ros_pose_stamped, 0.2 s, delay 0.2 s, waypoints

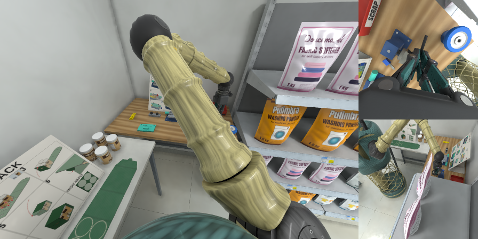R 568 -611 132, -1 0 -100, -93 37 1, 6. Base. Head -30 38. Camera 125 -44 602, 68 -40 -62, -51 -86 0
pose: {position: {x: 0.5685, y: -0.6111, z: 0.1321}, orientation: {x: 0.561, y: -0.828, z: -0.004, w: 0.003}}
gripper: {position: 0.0057}
base: {forward: 0.0000, left: 0.0000, turn_left: 0.000}
head: {pan: -0.532, tilt: 0.663}

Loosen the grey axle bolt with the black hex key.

pose: {position: {x: 0.5927, y: -0.6125, z: 0.1323}, orientation: {x: 0.809, y: -0.588, z: 0.000, w: 0.004}}
gripper: {position: 0.0047}
head: {pan: -0.520, tilt: 0.656}
